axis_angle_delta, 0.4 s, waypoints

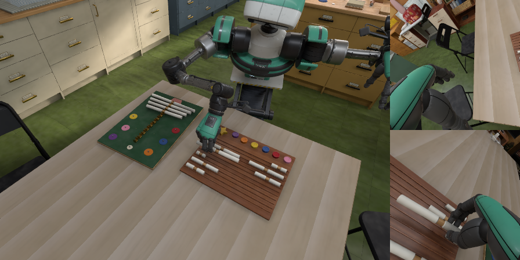R 621 -136 85, -4 2 -100, 96 -27 -4, 10, tips 14 35 125, 24 60 125, 7 60 125, -10 41 56, -22 42 51. L 454 366 318, 0 0 -100, -98 -18 0, 96, tips 15 12 123, 21 -106 124, 4 -106 125, -13 -107 122, -28 -104 102. Base. Camera 1214 -52 760, -69 -17 -70, -26 97 2

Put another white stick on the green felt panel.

right position: -5.2 -8.7 0.3; rotation: 0.22 0.96 0.18 4.9; gripper: 0.0; thumb: 0.2 1.7 -0.6; index: -0.2 -0.8 -0.3; middle: -0.1 -0.9 -0.4; ring: 0.0 0.1 -0.1; little: 0.1 -0.1 0.1
left position: 0.0 0.0 0.0; rotation: 0.87 0.18 0.45 0.1
base: 0.0 0.0 0.0
